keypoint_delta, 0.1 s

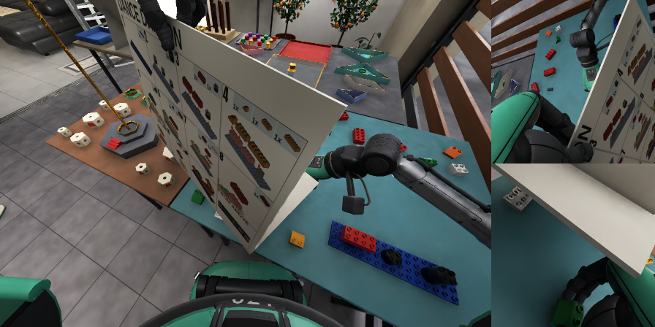R 133 421 210, 1 100 1, -89 1 45, 26, tips 15 25 125, 24 65 126, 7 66 125, -10 42 56, -22 41 51. L -87 73 241, -17 98 -2, -98 -17 -8, 0, tips 25 -41 124, 24 -54 127, 5 -43 120, -10 -43 56, -22 -42 51. Base. Head 3 44. Camera 1225, -1 82 57, 100 1 0

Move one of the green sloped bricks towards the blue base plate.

R493510496484500507510500492t503529490i497484494m499486494r500500500l500500500 L500499500t483474487i497513495m499509493r500500500l501501501 B500500500
